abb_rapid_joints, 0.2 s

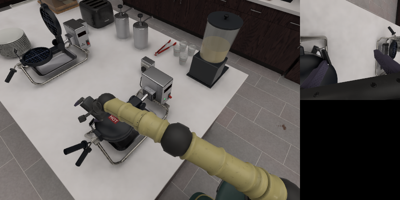R joints -22 66 -27 45 45 33 63, 861 197 250, 65 20 -73, 70 21 68, 110. Torso joints 830. Camera 324 353 956, 40 -47 -79, -75 -66 2
MoveAbsJ [-22.1,66.2,-27.3,44.8,44.9,32.6,63.1], vmax, fine, tool0;
g_MoveTo 110.0;
Set_torso [829.7];

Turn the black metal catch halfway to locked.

MoveAbsJ [-22.2,65.5,-27.0,45.9,45.1,32.1,62.5], vmax, fine, tool0;
g_MoveTo 109.9;
